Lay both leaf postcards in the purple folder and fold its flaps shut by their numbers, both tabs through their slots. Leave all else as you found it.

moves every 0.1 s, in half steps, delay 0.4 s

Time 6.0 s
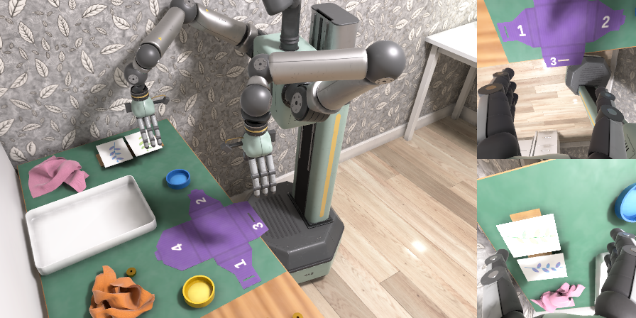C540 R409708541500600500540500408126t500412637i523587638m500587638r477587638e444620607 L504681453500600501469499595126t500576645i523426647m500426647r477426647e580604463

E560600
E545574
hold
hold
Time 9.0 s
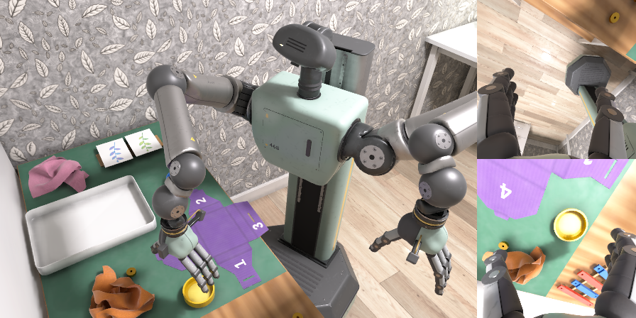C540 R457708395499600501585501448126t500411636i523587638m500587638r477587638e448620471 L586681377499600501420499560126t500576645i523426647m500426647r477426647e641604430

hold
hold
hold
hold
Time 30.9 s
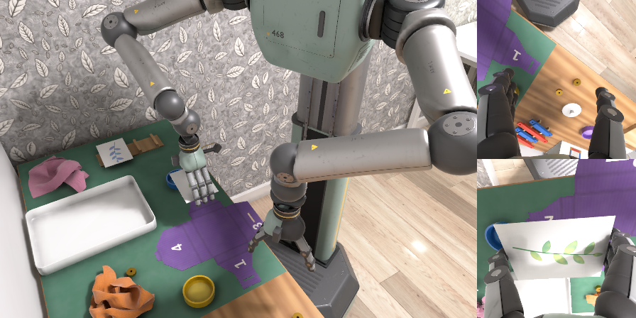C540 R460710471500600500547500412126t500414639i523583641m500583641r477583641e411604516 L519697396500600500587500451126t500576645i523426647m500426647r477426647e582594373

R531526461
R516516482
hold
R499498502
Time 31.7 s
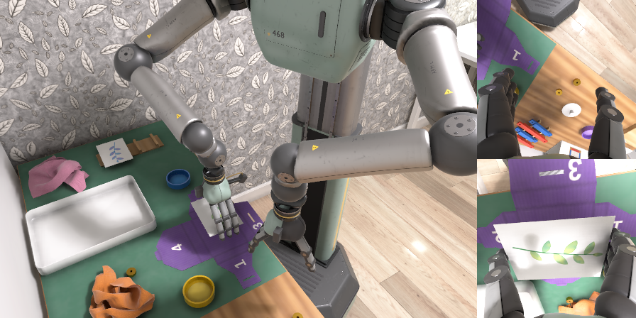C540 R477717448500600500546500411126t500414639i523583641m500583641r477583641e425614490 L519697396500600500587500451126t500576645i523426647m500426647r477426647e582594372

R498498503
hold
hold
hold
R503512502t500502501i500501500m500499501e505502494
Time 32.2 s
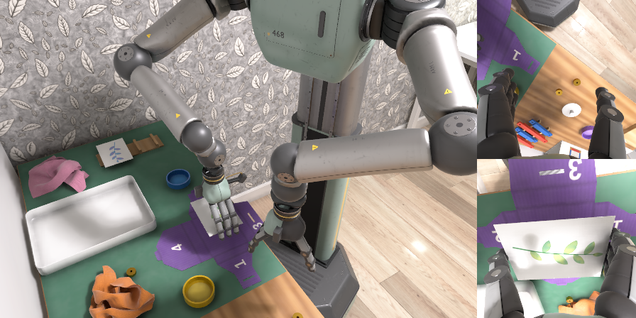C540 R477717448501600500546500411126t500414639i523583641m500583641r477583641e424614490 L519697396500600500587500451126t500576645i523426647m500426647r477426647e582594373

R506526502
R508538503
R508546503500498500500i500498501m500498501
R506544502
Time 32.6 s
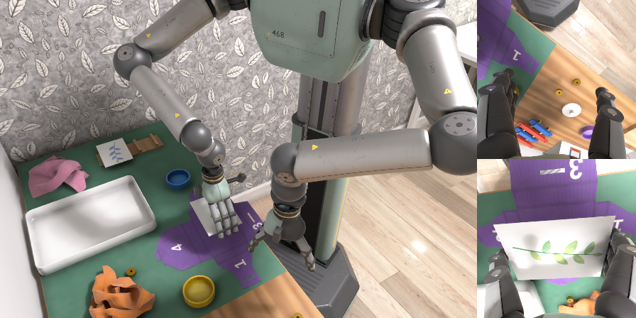C540 R476717448501600500546500411126t500414639i523583641m500583641r477583641e424614491 L519697396500600500587500451126t500576645i523426647m500426647r477426647e582594372

R504538501
R503530502
R502524501
R500516503
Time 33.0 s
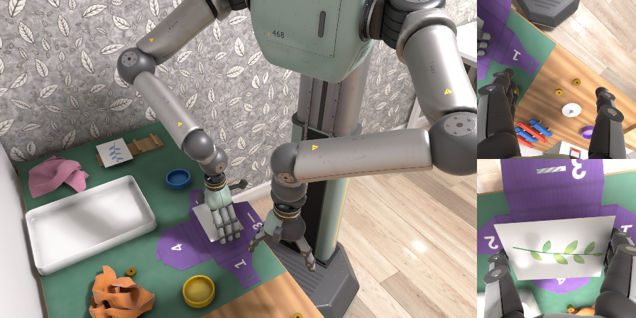C540 R478725448501600500547500411126t500415639i523584641m500583641r477583641e427618490 L519697396500600500587500451126t500576645i523426647m500426647r477426647e582594372

R500510503
R502504501
hold
hold
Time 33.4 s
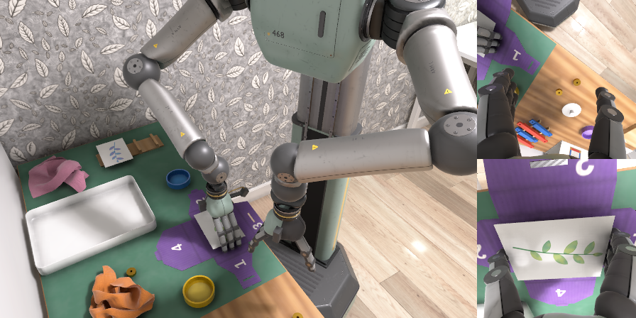C540 R478732448500600500547500412126t500415639i523583641m500583641r477583641e429621490 L519697396500600500587500451126t500576645i523426647m500426647r477426647e582594372

Rt500501501i500499500m500499500
Rt500501500i500501500m500501500
Rt500499500r500501500
Rt500499499i500501499m500501499r500501499
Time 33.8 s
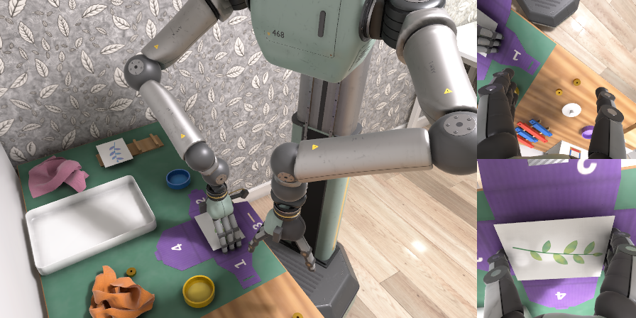C540 R478733448501600500547499412126t500415639i523583641m500583641r477584641e430622490 L519697396500600500587500451126t500576645i523426647m500426647r477426647e582594373

Rt500498499i500501499m500501499r500502499
Rt500498498i500502498m500502498r500502498
Rt500495496i500506496m500505496r500506496
Rt500494496i500506496m500506496r500506496
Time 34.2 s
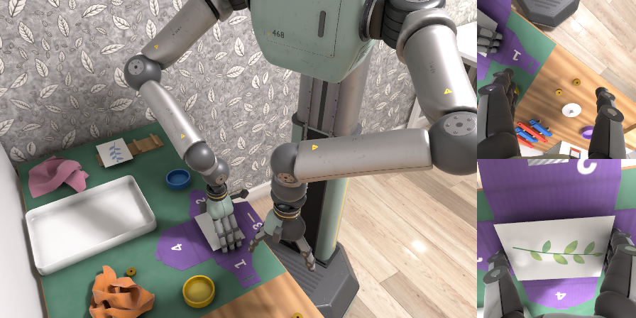C540 R478733448501600500547499412126t500414639i523585641m500584641r477584641e429622490 L519697396500600500587500451126t500576645i523426647m500426647r477426647e582594373

Rt500496497i500504497m500504497
Rt500499499m500502499r500502498
hold
Ri500499500r500499500
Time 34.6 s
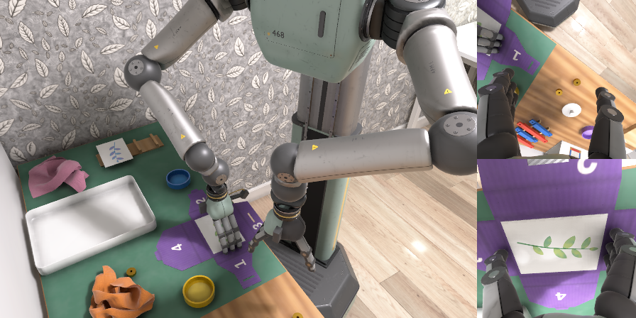C540 R478734448501600500547500412126t500411636i523588638m500587638r477587638e430622490 L519697396500600500587500451126t500576645i523426647m500426647r477426647e582594373

R499496502
R499490502
R500478503
R502466501e491480493
R502452501
R500440503
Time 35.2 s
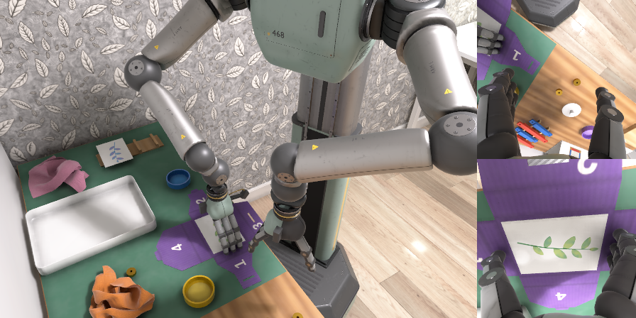C540 R478733448501600500547500412126t500409635i523589637m500590637r477590636e430622490 L519697396500600500587500451126t500576645i523426647m500426647r477426647e582594372

R499440502
R502450501
R502468501
hold
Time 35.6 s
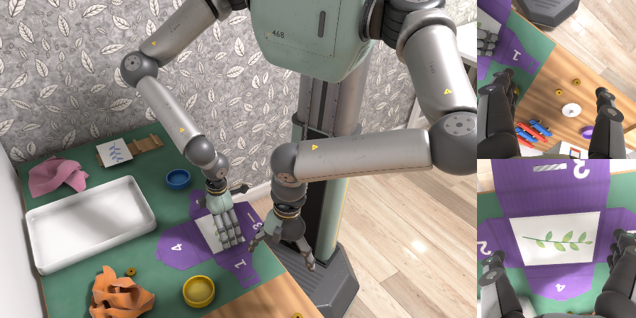C540 R478727448501600500547500412126t500409635i523589637m500590637r477590636e427618490 L519697396500600500587500451126t500576645i523426647m500426647r477426647e582594372

hold
hold
R502498501
R499498504m500498501r500499501
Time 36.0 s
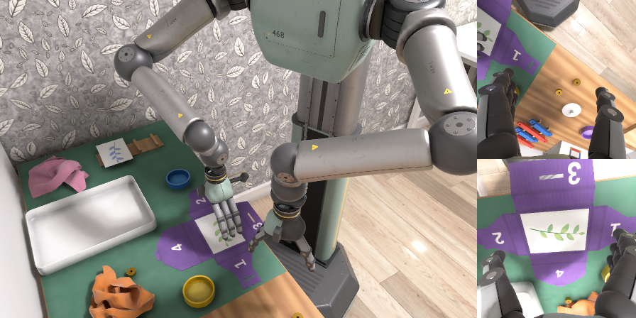C540 R478716448501600500547500412126t500409635i523589637m500590637r477590636e425614489 L519697396500600500587500451126t500576645i523426647m500426647r477426647e582594372

R485494516
R467488533t500506504i500497502m500495503r500496502
R444484553499498502500t500501501i500498501m500499501r500498501e459472559
R429484569t500504502m500498501r500497502e451464579
R423486577t500510505i500495503m500494503r500494504
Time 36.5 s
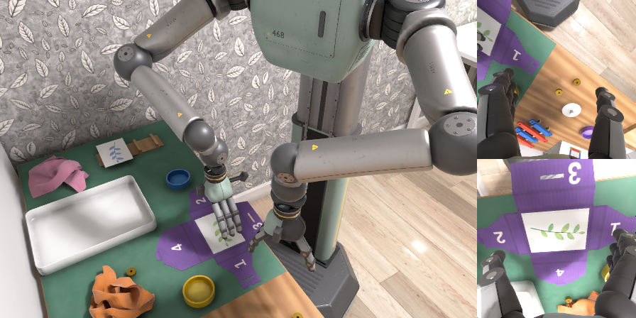C540 R478716448501600500547500412126t500409635i523589637m500589637r477589637e425614489 L519697396500600500587500451126t500576645i523426647m500426647r477426647e582594372

R422490574t500499499i500502499m500500501r500501499
R422492574t500503502i500500501m500498501r500499500
R424492575501498498500t500495498i500502499m500503498r500503498
R424494575r500502499
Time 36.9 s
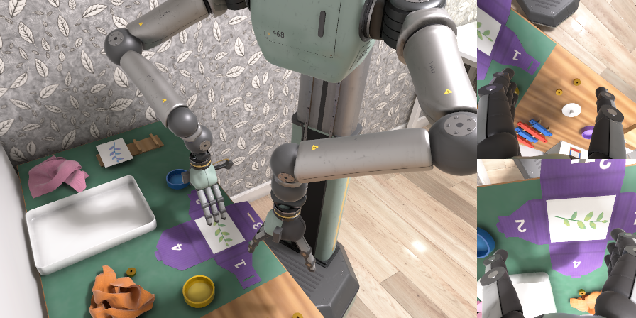C540 R465713460500600500548500412126t500412637i523587638m500586639r477586639e417608502 L519697396500600500587500451126t500576645i523426647m500426647r477426647e582594373

R424494572e492462592
R422492574
R424492572500498503500m500501500
R424492575
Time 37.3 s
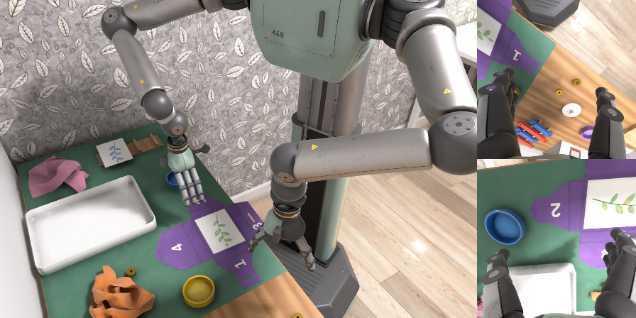C540 R448711476501600500548499412126t500413638i523587638m500585639r477586639e410602525 L519697396500600500587500451126t500576645i523426647m500426647r477426647e582594373

R425492574
R424492575500500500500
R425492574
R422492574
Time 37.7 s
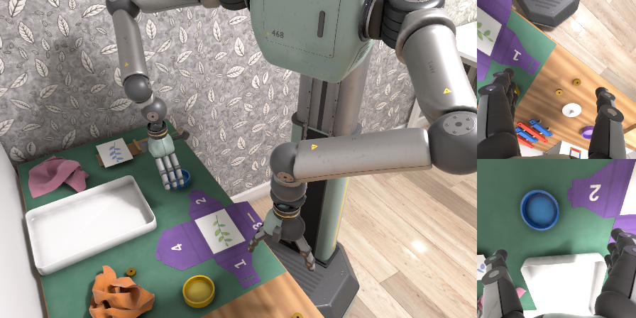C540 R431710492500600500549500413126t500411637i523587638m500587638r477587638e410594546 L519697396500600500587500451126t500576645i523426647m500426647r477426647e582594372

R425492571500498500500
R426492572
R426492572
R422492574
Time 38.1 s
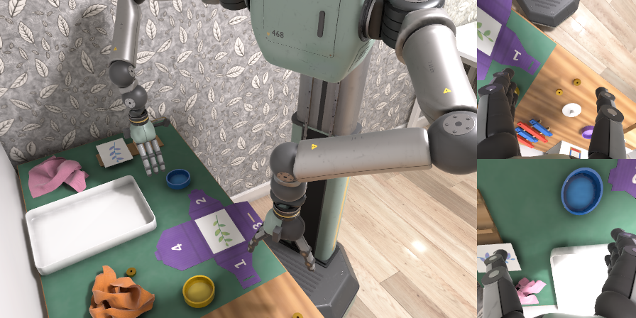C540 R413709508500600500549500413126t500411637i523587638m500588638r477587638e414588563 L519697396500600500587500451126t500576645i523426647m500426647r477426647e582594372

R424492572
R426492572
R429492572
R442492559
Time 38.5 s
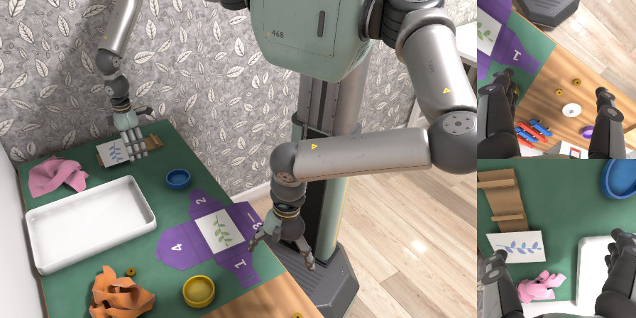C540 R396708523501600500550499413126t500411637i523587638m500588638r477587638e418584572 L519697396500600500587500451126t500576645i523426647m500426647r477426647e582594372

R458492541
R480494520
hold
hold
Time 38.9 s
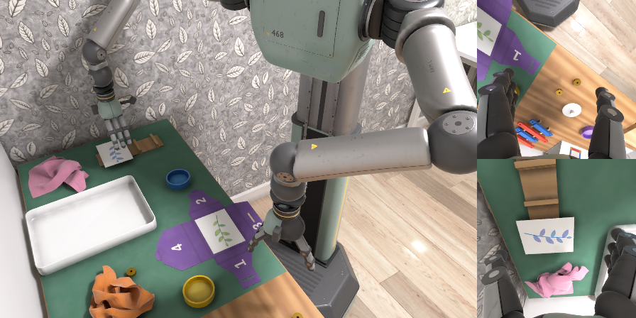C540 R380706539500600500550499413126t500411637i523587638m500588638r477587638e420582576 L519697396500600500587500451126t500576645i523426647m500426647r477426647e582594372

R504498501500498500500
hold
hold
hold
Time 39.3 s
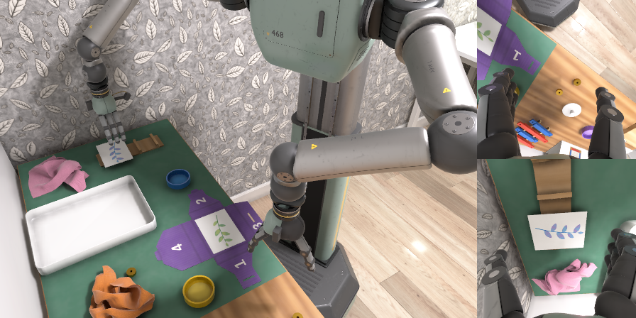C540 R375706542500600500550500414126t500411637i523587638m500588638r477587638e420582576 L519697396500600500587500451126t500576645i523426647m500426647r477426647e582594372

hold
hold
R504498498
hold
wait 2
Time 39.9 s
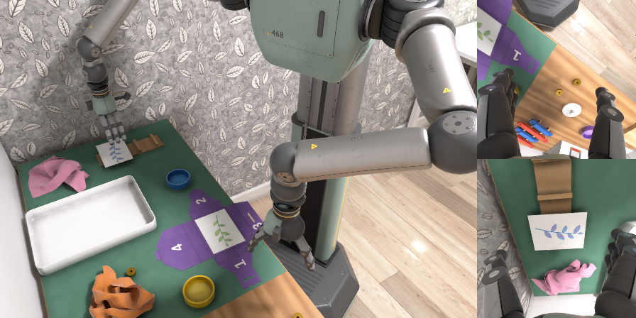C540 R375706543501600500551499414126t500411637i523587638m500588638r477587638e420582576 L519697396500600500587500451126t500576645i523426647m500426647r477426647e582594372

R503514500
R500534497500502500500
R496558495e478524457
R498572493502502501500
R495572491500502503500
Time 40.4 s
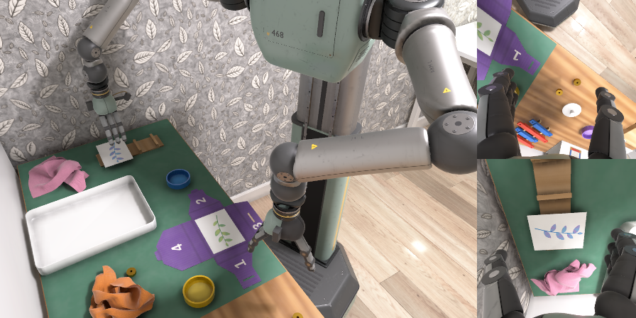C540 R376706542500600500551499414126t500411637i523587638m500588638r477587638e420582575 L519697396500600500587500451126t500576645i523426647m500426647r477426647e582594372

R501570496
R501554498
R503540500
R502526501
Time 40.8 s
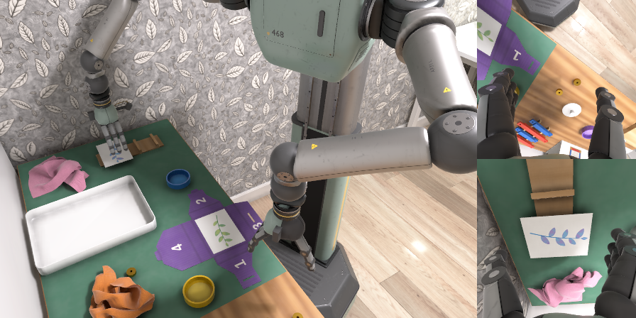C540 R375718541501600500550500413126t500411637i523587638m500588638r477587638e416587568 L519697396500600500587500451126t500576645i523426647m500426647r477426647e582594373

R500516500
R501506498
hold
hold
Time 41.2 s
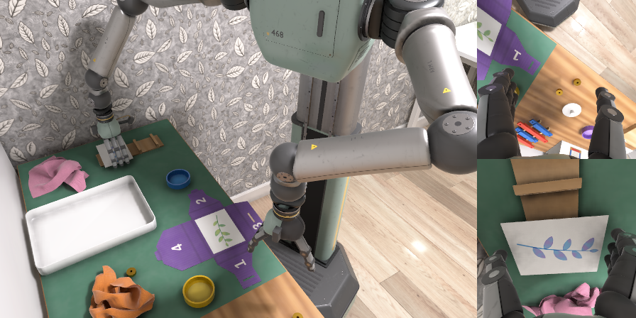C540 R374731541500600500549500413126t500411637i523587638m500588638r477587638e414595560 L519697396500600500587500451126t500576645i523426647m500426647r477426647e582594372

hold
Rt500503502i500500501m500497502r500500501
Rt500506504i500496503m500494504r500496503
Ri500492505m500494504r500493505
